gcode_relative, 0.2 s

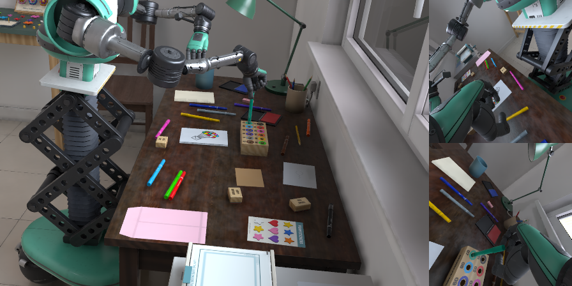R 593 58 149, 26 4 -97, 17 98 8, 10, tips 17 29 106, 18 64 108, 6 43 74, -10 40 65, -22 40 59. L 353 190 194, 0 1 -100, 17 99 1, 14, tips 17 -26 106, 17 -68 108, 6 -43 74, -10 -40 66, -22 -39 60. Base. Camera 477 -1621 780, -1 90 -44, 100 5 8

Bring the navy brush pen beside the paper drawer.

T1 G91 G1 X0.7 Y-0.4 Z19.5 A0.0 B0.0 C0.0 S9.4
T1 M100 (little) 0.9 -1.1 0.6
T2 G91 G1 X18.1 Y12.9 Z-19.5 A0.0 B0.0 C1.0 S14.6
